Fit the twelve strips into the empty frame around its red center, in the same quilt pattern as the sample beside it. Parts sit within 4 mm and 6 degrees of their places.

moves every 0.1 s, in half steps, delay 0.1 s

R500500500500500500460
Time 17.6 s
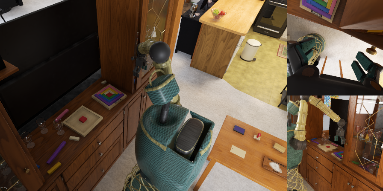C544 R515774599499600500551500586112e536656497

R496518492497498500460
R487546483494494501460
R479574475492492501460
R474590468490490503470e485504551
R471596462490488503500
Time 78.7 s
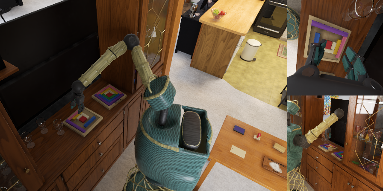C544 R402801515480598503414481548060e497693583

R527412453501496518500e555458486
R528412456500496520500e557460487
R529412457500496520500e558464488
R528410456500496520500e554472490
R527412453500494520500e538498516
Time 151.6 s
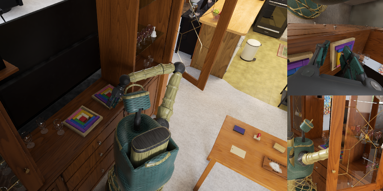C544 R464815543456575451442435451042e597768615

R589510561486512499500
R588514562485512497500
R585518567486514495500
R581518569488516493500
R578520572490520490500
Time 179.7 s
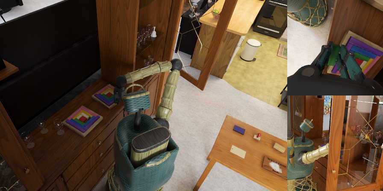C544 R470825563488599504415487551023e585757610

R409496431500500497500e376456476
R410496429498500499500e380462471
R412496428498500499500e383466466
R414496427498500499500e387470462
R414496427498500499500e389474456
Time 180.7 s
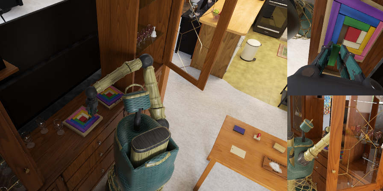C544 R423823524493600504414492551023e522739590

R456526458
R478532479
R493522492
hold
hold
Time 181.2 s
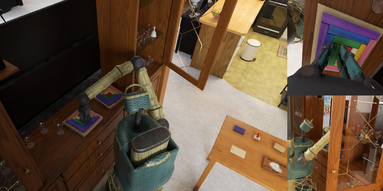C544 R413829514494600504414493551023e508740583

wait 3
R500500500
hold
hold
R500514503
R500524503
R500522503
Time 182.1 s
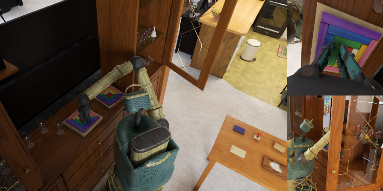C544 R413832515493600504414493551023e508740583

R499514502500502500510
R500506500500502500509
hold
hold
R500498500
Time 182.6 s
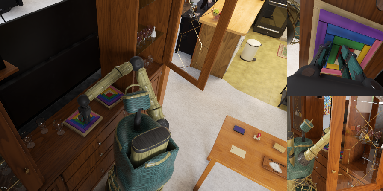C544 R413834515494600504415493552032e507740583

R503478502
R508456506499500502468e525492506
R527444525500504507500e558488523
R547446547499508512500e591486535
R562450561498510516500e616488541
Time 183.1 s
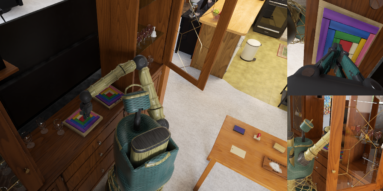C544 R417825519490599503416490554000e514738585

R570454566497510518500e630494543
R572458568497512518500e637502543
R574462569497512518500e636512541
R574462569497512518500e639522537
R572460568496512519500e641528531
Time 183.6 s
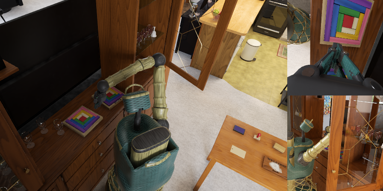C544 R437813537473596502425477563000e549738597

R572460568496510519500e640536526
R572458568497510518500e638544522
R572456568494512518500e634554517
R570456566494512518500e632558510
R570456566494512518500e628564505
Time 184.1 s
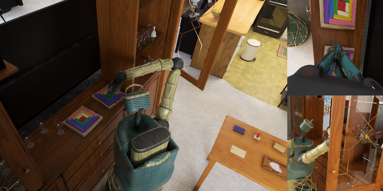C544 R457801556455589502438468572000e588750604

R571458565493510520500e622572500
R572458568495510521500e620578496
R572458568495512521500e612580490
R571458565493512520500e605584485
R573460566492510521500
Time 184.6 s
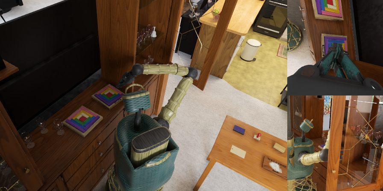C544 R478790575438579502453461579000e622770604

R572460568492510521500
R572460568492510521500
R572460568492510521500
R572460568492508521500
R572460568491508523500
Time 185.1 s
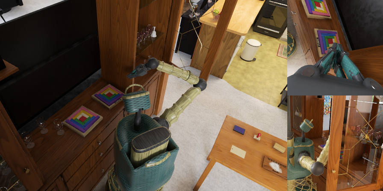C544 R498779594423564502469460586000e647794596

R569460568491508523500
R570460571491508523500
R568460570489508522500
R568460570489508525500
R568458570489506525500
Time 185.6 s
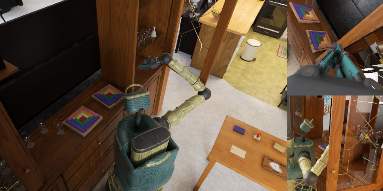C544 R518768613411546503484464592000e660812588

R568458570489506525500
R567460571489506525500
R567460571490504527500
R568458572490504527500
R568460572488504526500
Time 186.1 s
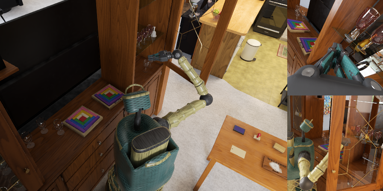C544 R538756633403523504497471596000e666823582

R564460569488504526500
R553468556491504523500
R538476540494502515500
R517486520497500508500
hold
